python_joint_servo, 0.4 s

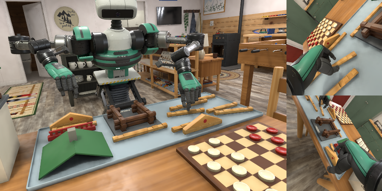R joints 89 105 -74 129 102 -52 -12, 424 -325 120, 0 0 -100, 82 57 0, 41, tips 15 8 124, 15 85 125, 6 44 74, -10 40 66, -21 39 59. L joints 99 42 -92 97 57 -59 51, 626 108 44, 0 0 -100, -97 22 0, 13, tips 15 -27 125, 15 -67 126, 6 -43 74, -10 -40 66, -21 -39 59. Torso joints 152. Base. Camera 1216 -326 340, -88 36 -32, 40 91 -6
right.servo_j([1.554, 1.829, -1.284, 2.259, 1.772, -0.914, -0.212])
right.gripper.move(0.041)
right.move_thumb(0.015, 0.008, 0.124)
right.move_index(0.015, 0.085, 0.125)
right.move_middle(0.006, 0.044, 0.074)
right.move_ring(-0.010, 0.040, 0.066)
right.move_little(-0.021, 0.039, 0.059)
left.servo_j([1.720, 0.735, -1.611, 1.688, 0.990, -1.023, 0.895])
left.gripper.move(0.013)
left.move_thumb(0.015, -0.027, 0.125)
left.move_index(0.015, -0.067, 0.126)
left.move_middle(0.006, -0.043, 0.074)
left.move_ring(-0.010, -0.040, 0.066)
left.move_little(-0.021, -0.039, 0.059)
torso.move(0.152)
base.move(0.000, 0.000, 0.000)

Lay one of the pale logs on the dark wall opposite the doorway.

right.move_ring(-0.010, 0.040, 0.065)
right.move_little(-0.022, 0.039, 0.059)
left.servo_j([1.693, 0.734, -1.619, 1.689, 0.949, -1.001, 0.917])
left.gripper.move(0.012)
left.move_index(0.014, -0.067, 0.126)
left.move_middle(0.006, -0.043, 0.075)
left.move_ring(-0.010, -0.040, 0.065)
